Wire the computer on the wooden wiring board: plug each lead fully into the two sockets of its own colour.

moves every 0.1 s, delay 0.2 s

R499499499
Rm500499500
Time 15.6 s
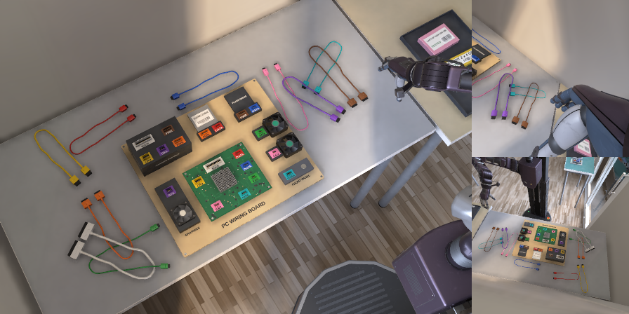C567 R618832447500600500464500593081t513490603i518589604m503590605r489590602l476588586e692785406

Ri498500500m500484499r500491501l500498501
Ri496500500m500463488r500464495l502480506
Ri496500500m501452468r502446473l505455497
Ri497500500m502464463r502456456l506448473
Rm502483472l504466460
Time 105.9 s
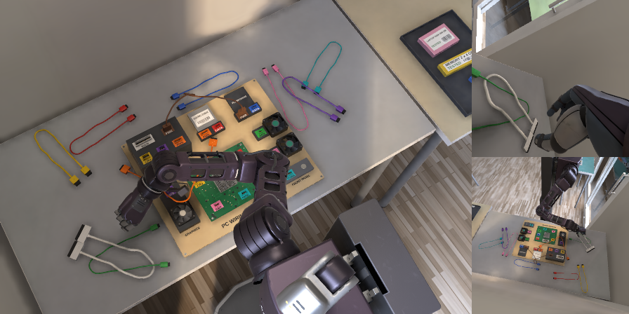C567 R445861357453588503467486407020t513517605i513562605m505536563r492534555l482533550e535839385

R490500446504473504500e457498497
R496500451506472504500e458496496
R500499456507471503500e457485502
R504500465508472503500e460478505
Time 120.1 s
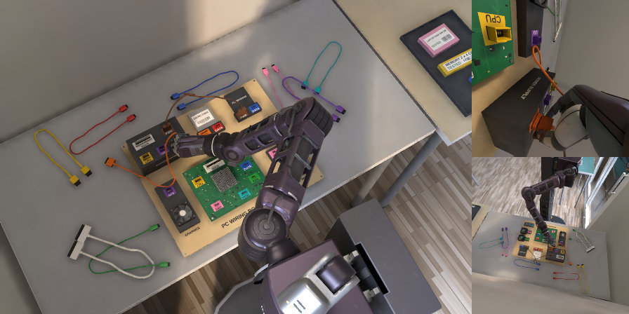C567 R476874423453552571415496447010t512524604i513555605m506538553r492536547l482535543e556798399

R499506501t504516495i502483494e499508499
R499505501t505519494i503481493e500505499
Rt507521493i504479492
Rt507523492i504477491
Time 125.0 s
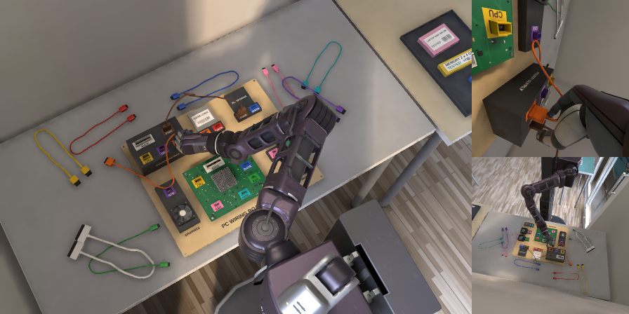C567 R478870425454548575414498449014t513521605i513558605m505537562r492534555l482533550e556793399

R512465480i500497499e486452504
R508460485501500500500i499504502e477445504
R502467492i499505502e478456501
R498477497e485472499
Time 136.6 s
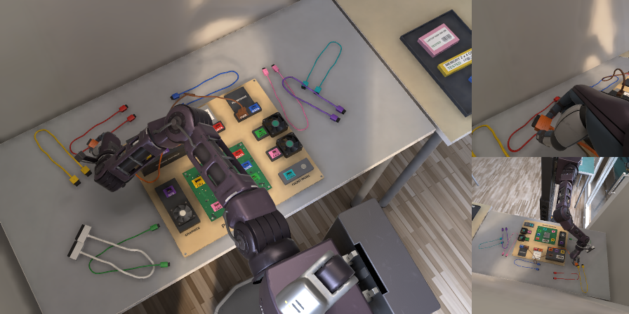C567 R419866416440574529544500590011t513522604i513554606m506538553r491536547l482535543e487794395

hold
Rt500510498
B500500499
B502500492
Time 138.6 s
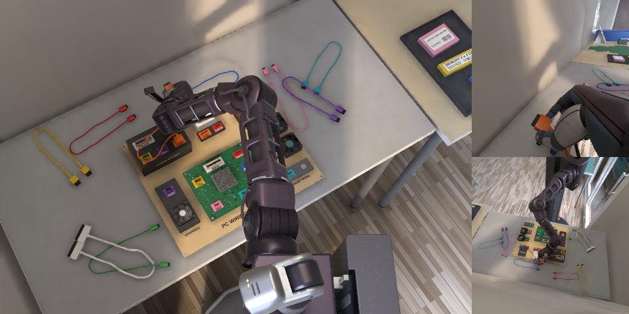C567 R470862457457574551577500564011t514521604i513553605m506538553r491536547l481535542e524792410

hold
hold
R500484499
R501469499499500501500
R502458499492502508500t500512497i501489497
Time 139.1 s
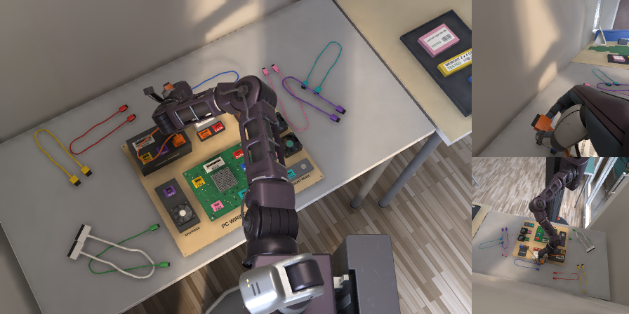C567 R470862457457575551577500564012t514521604i513553605m506538553r491536547l481535542e524790410

R504457498484503515500
R506464497479505519500
R508476496477506519500t500514497i502487496
R508486495477507518500t501516496i503485495
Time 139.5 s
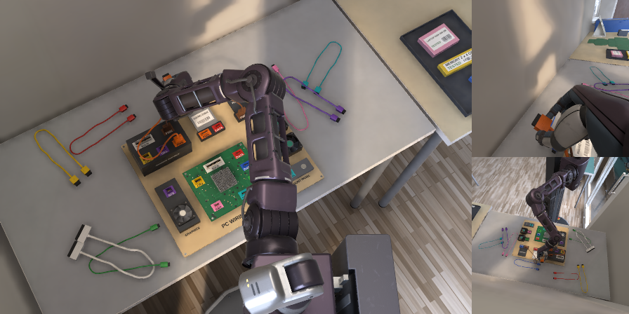C567 R470845457448575542578520560011t514522604i513553605m506538553r491536547l481535542e531772409

R508492495478508517500t501518495i503483494
R508496494478510516500t501519494i503481493
R509498494477511516500t501521493i503479492
R509499493477512515500t501518494i503482493
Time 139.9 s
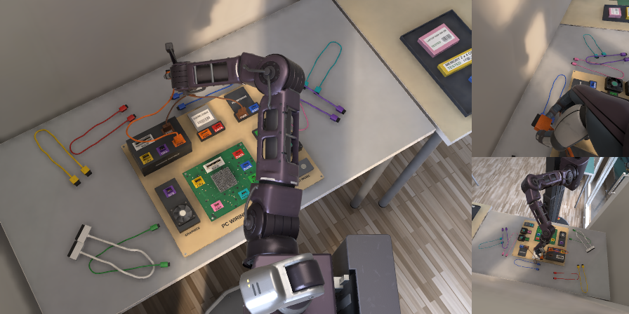C567 R473840455433570525573557538011t514522604i513553605m506538553r491536547l481535542e538764407

R509500492477512515500t501516495i503484494
R509501491477513514500t501509498i502490497
R509501491478514513500
R508500490478515513500i501490497
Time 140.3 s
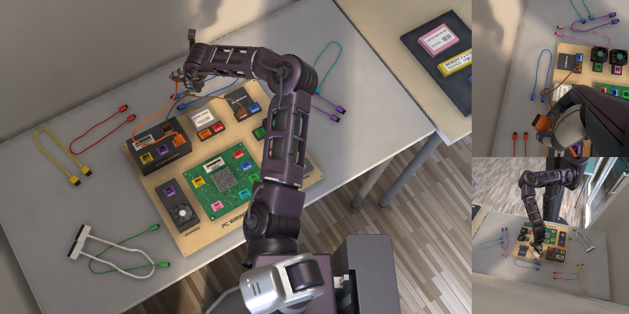C567 R476840452423562517563577508011t513522604i513553605m506538553r491536547l481535542e543764407

R508500489478516512500e517514499
R509500490478516512500
R509501490478517511500
R509500490479518511500
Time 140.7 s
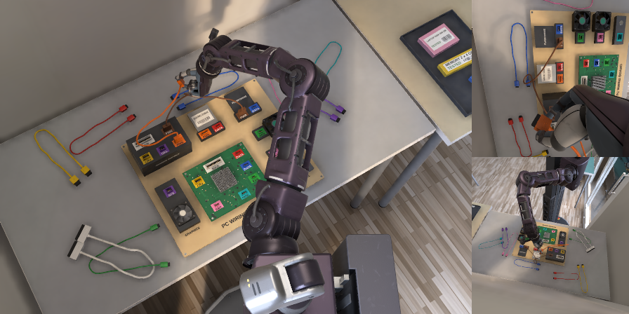C567 R480840448415550517543584466012t514521605i513553605m506538553r491536547l481535542e552770406

R508500490480518510500
R508500490480518510500
R508500490480519510500
R508500490481520510500
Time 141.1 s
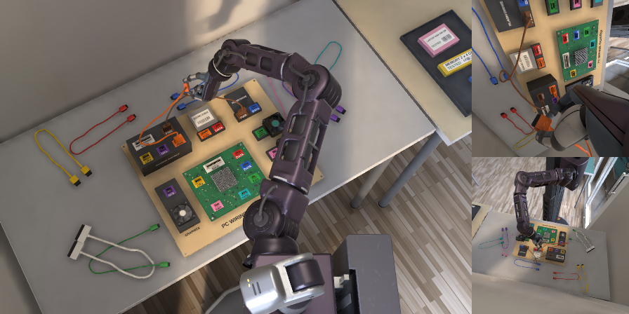C567 R484840445413543525517573434012t514521605i513553605m506538553r491536547l481535542e559773404

R508500489481521509500
R507500489482521509500
R506500490483521509500
R506501491483522509500
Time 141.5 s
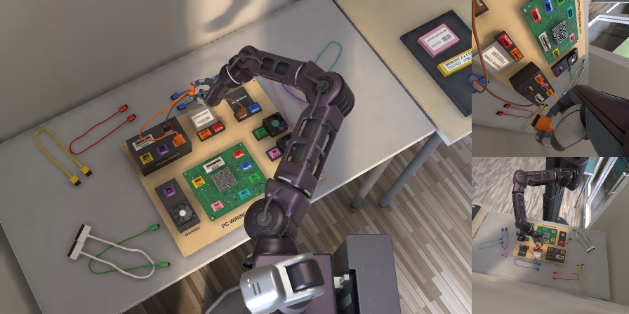C567 R488840442416540537489555417012t514521605i513553605m506538553r491536547l481535542e565775402

R506503491484523509500
R505508491485523508500
R505514491485524508500
R504525492486525508500
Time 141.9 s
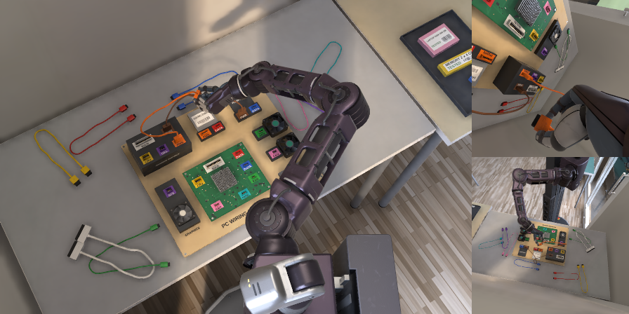C567 R491841439427541555452527417012t514521605i513553605m506538553r491536547l481535542e576780396

R503536493488524508500t501513497i502488497
R502548494490521507500t501515496i502486496
R501555495492518505500t501517495i503484494
R499556496495512503500t501518494i503482493
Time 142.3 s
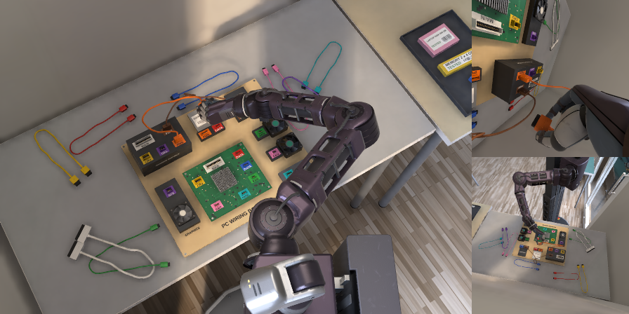C567 R494851437442545568426507433011t514521605i513553605m506538553r491536547l481535542e582792392

R498552497497507502500t502520494i504480492
R498542498t502522493i504480492
R499530498
R500516499t503521493i499479491
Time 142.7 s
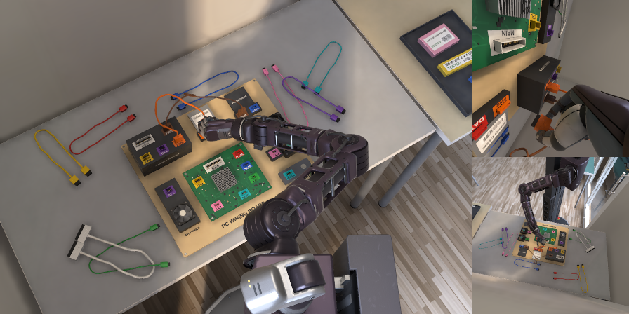C567 R494876436454548575414497449011t513522604i515553605m506538553r491536547l481535542e579820383

Rt506514496i494484493
Rt508508498i491490496
hold
R499499499i497490497
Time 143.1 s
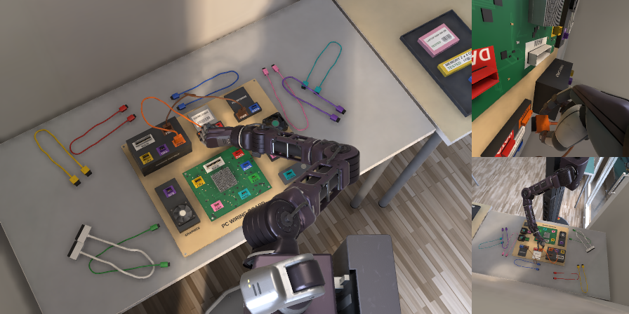C567 R494882436453548575414497448008t509524604i523552605m506538553r491536547l481535542e578823383

Ri500491497
hold
hold
Rt499510498
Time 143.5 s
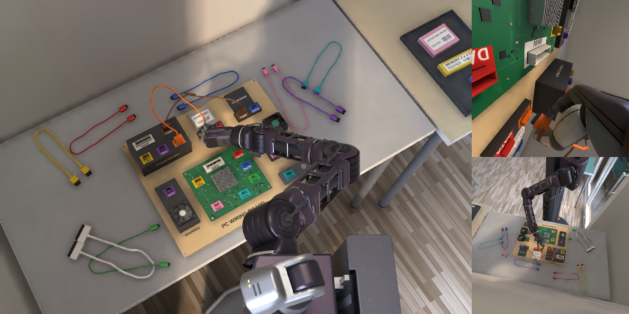C567 R494882436454548574414497448011t517522604i513553605m506538553r491536547l481535542e578823383

hold
hold
hold
hold
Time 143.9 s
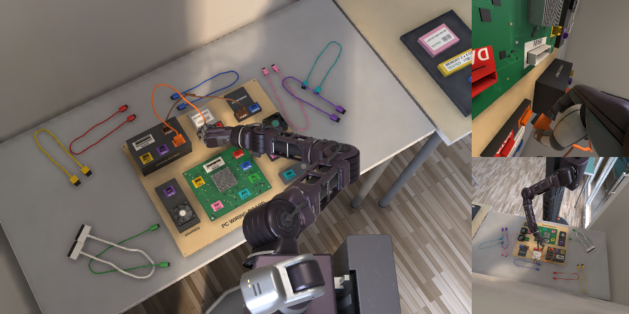C567 R494882436454548574414497448011t516522605i513553605m506538553r491536547l481535542e578823383

hold
R498500499503500498500
R498500500507499497500t498510497
R498501500510499495500
R498502499511498495500
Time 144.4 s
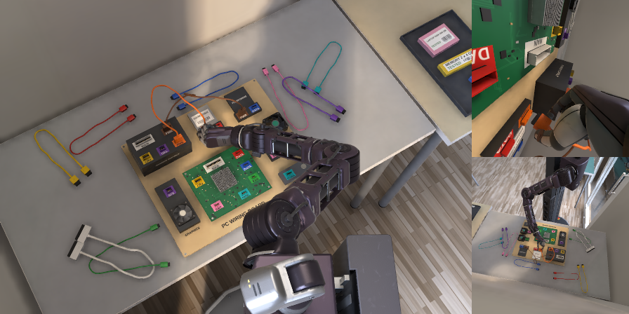C567 R494882436454547575414499448011t516522605i513553605m506538553r491536547l481535542e578823383

R499503498510498495500
R499503499507499497500
R499501499504500498500
hold
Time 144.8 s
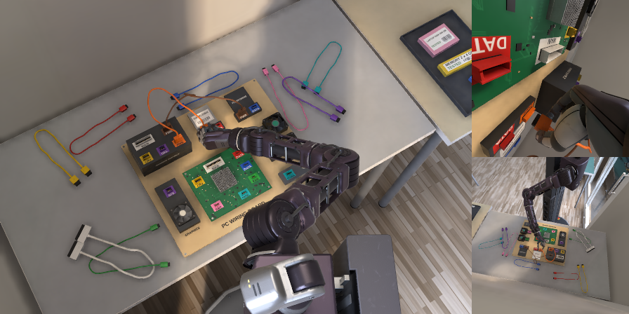C567 R494883436455539580416512447011t514522604i513553605m506538553r491536547l481535542e578825381

hold
hold
hold
R500501499497500505500
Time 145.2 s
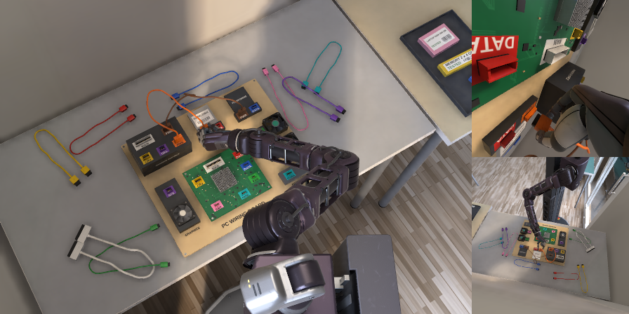C567 R494883436456537582416515448011t514522604i513553605m506538553r491536547l481535542e578826380

R500503498495500510500e497505498
R500503498496501508500
R499502500
R499504500
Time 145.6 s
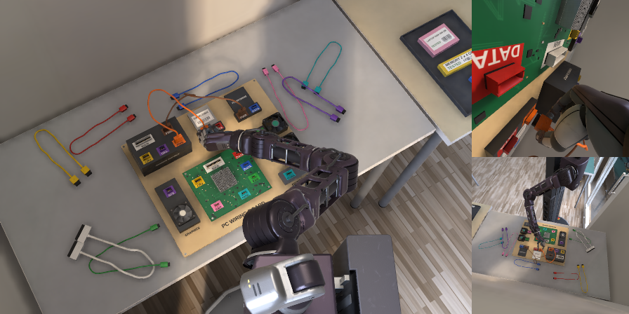C567 R494884436453537580415506447011t514522604i513553605m506538553r491536547l481535542e578827379

R499504500
R499503500
hold
Rt502509499i502489497
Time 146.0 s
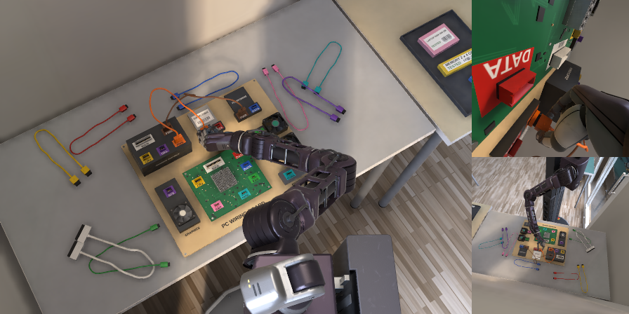C567 R494886436453537580415504448011t513522604i513554605m506538553r491536547l481535542e576829379

hold
hold
hold
hold
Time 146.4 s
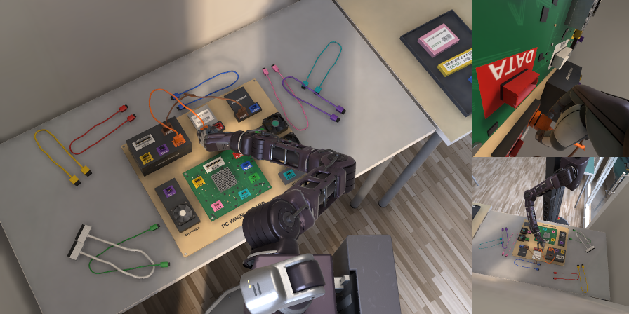C567 R494886436453537580415504448011t514522605i513554605m506538553r491536547l481535542e576829379

R499495499
R500490499
R500491499t499510498
hold
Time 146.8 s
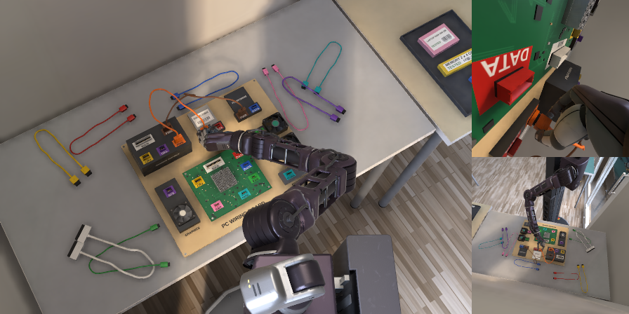C567 R494884436453537580415504448011t515521605i513553605m506538553r491536547l481535542e577828380

hold
hold
hold
hold
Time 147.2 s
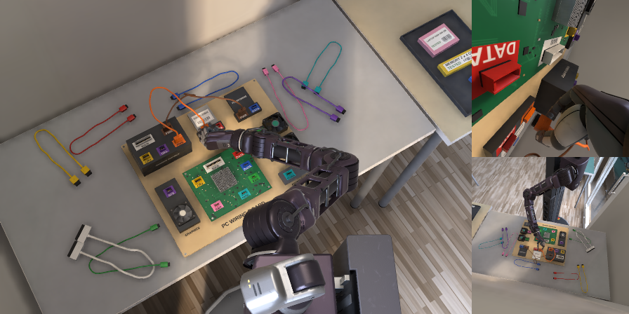C567 R494883436453537580415504448012t513521605i513553605m506538553r491536547l481535542e578827380

hold
hold
hold
Rt502510497
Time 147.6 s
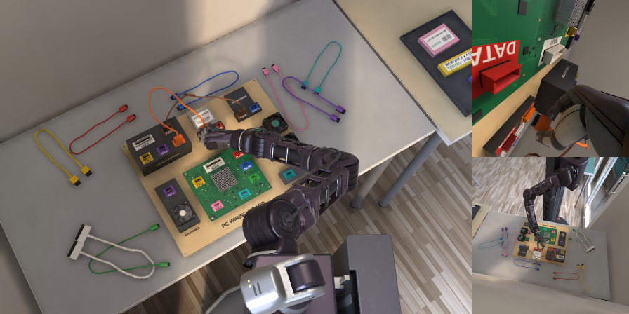C567 R494883436453537580415504448012t513521605i513553605m506538553r491536547l481535542e578827380

R501500501 B501501501
R505500504 B503504502
R508499507 B506507503
R510499508500501500500 B507509504
R511499510 B508509505
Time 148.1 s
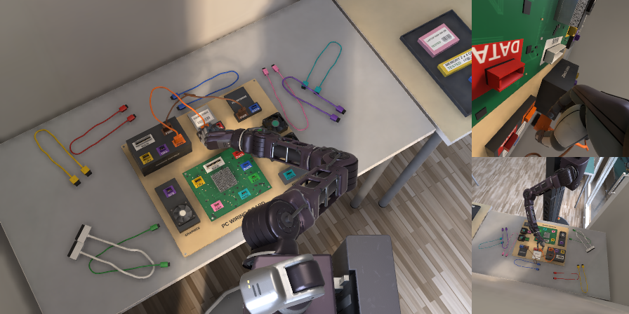C567 R494883436452537580415504447011t514521605i513553605m506538553r491536547l481535542e576826379

R513500512500501500500 B509510505
R512500512500501500500 B509510504
R511500510 B508509504
R509499507501501500500 B506507504
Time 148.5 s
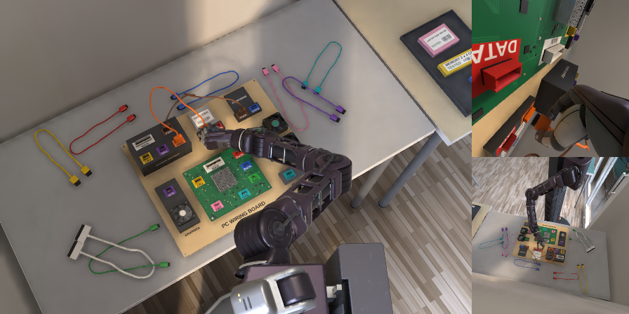C567 R494883436452537580415504447011t515521605i513553605m506538553r491536547l481535542e573825377

R507499505 B504505503
R503500503500501500500 B502503501
R501500501
hold
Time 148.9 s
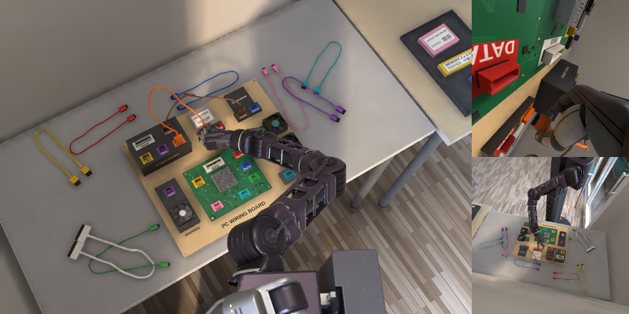C567 R494883436452537580415504448011t515521605i513553605m506538553r491536547l481535542e569823375

hold
hold
R499501497502502500500
R499503496503503500500
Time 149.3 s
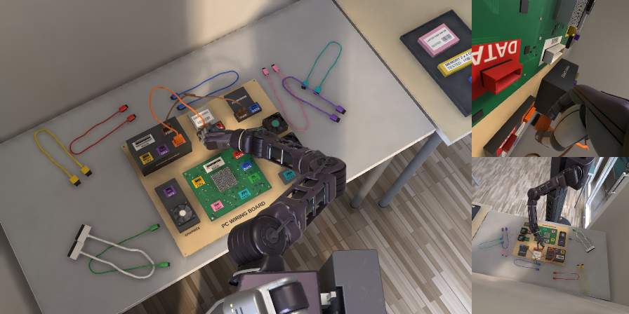C567 R494883436453537580415504448011t515521605i513553605m506538553r491536547l481535542e569824374

R499506497
R498508498
R499506499
Rt501511498i501489497
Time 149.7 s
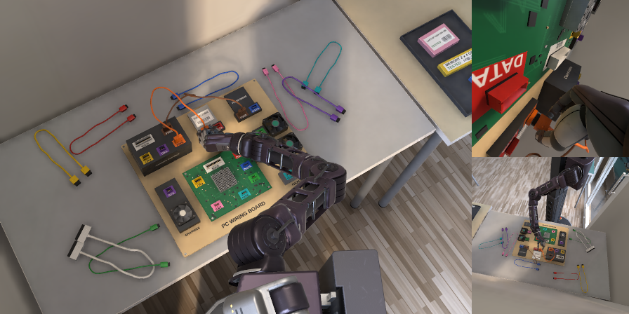C567 R494885436455535582413505450011t514521604i513553605m506538553r491536547l481535542e569826372

Rt501510498
hold
R499500499t501511497i502488496
R499502500t501512497i502487496
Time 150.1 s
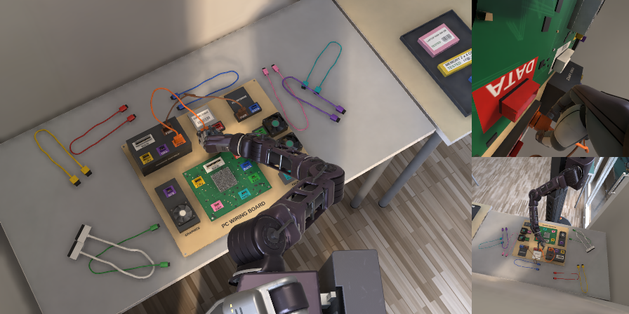C567 R494886436455535582413505450011t514522605i513553605m506538553r491536547l481535542e569827372

R499504501500500501500
R500506501t502514496i503485495
R500507501499500500500t503517496i503483494
Rt505519494i504480492
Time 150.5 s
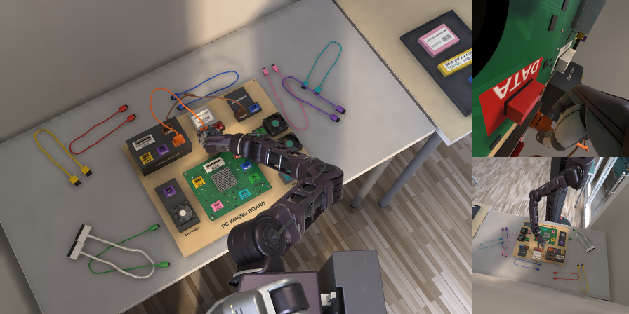C567 R494886436454534582414504450011t512522604i513553605m506538553r491536547l481535542e568828372

Rt504522493i504478491
R500505501500500500500t505524491i504476489
Rt506526490i504474488
Ri505474488
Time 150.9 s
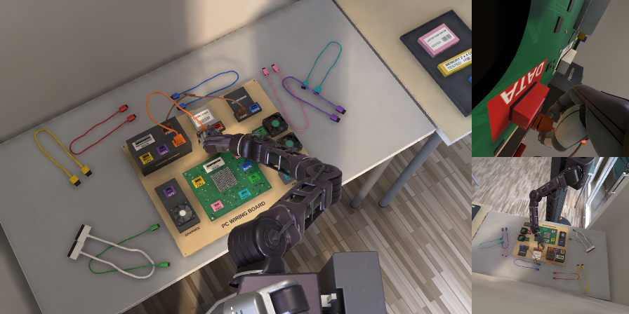C567 R493887436454535582414504450010t509523604i513553605m506538553r491536547l481535542e567828373

Rt506520493i504480492
R500501500t502507498i501493498
R499498499500500500500t500499500i499501500
Rt500496500i499503500
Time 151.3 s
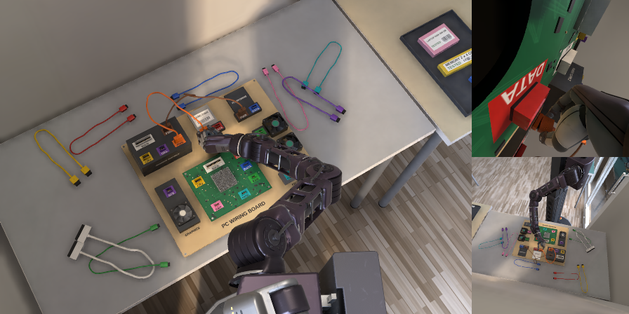C567 R493887436454535582414504450010t509523604i514553605m506538553r491536547l481535542e567828373

R499498499500500499500t500495500i500504500
R499494499494500497500t502494500i500507499m500499504r500499504l501498502
R499490500488500495500t503497501i499506500m500500505r500499503l501498504
R499490500485500493500i499503500m500500505r500498506l500499503
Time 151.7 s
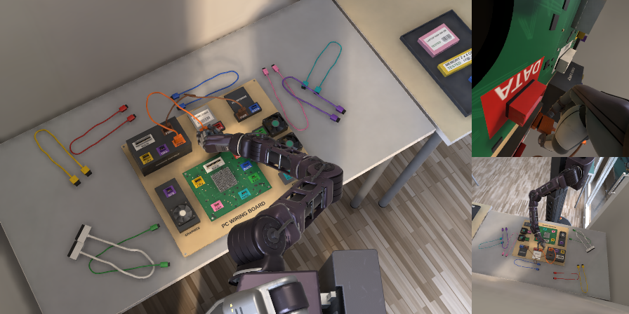C567 R494886436455539580414504450017t509518604i513558605m506538553r491536547l482534543e568826374

R500490500484500492500t502500500i500501500m500500505r500500503l500500505
R499490500484499493500m500499504r500501503
R500491501485499494500m500499504r500500502
R504494503491500496500t501500500r500500502
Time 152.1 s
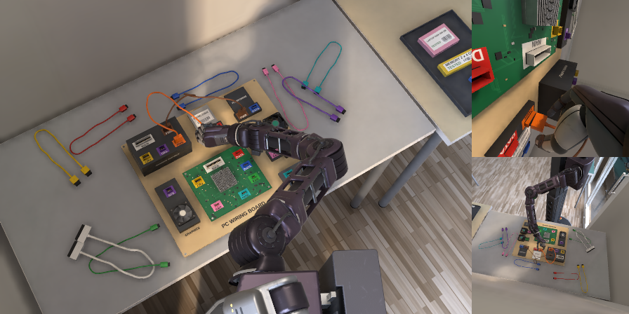C567 R494883436459558571414502449020t512517604i512562605m506537559r491535552l482533547e567814382

R508497504l501500501
R506498503r500500501
R503499501r500499501
hold
